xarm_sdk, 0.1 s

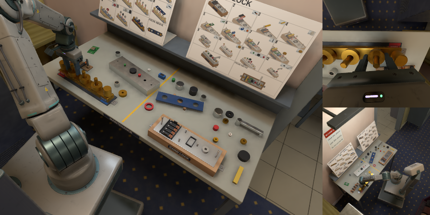R 470 280 57, 0 0 -100, 14 99 0, 49. Base. Camera -171 -319 745, 65 15 -75, 34 -94 11
arm.set_servo_cartesian([470.0, 280.0, 57.3, 179.8, -0.3, 171.8])
arm.set_gripper_position(377)
base.move(0.0, 0.0, 0.0)

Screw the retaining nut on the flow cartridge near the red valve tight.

arm.set_servo_cartesian([471.0, 279.8, 57.2, 179.8, -0.3, 140.8])
arm.set_gripper_position(300)
